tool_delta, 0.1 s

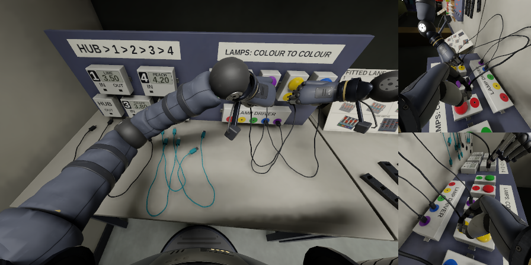R 368 306 437, 6 67 74, -100 0 7, 4, tips 16 32 124, 16 58 126, 7 45 63, -10 43 56, -22 42 51. L 170 259 363, 6 67 74, -100 0 8, 4, tips 16 -32 124, 17 -58 126, 7 -45 63, -10 -43 56, -22 -42 51. Base. Head 0 48. Camera 1328, 0 74 67, 100 0 0

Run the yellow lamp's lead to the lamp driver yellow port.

R500500500500500500496t501518494i503483493m500500500r500499500l500500500 L500500500500500500496t502484495i502517494m500501500r500501500l501501500 B500500500
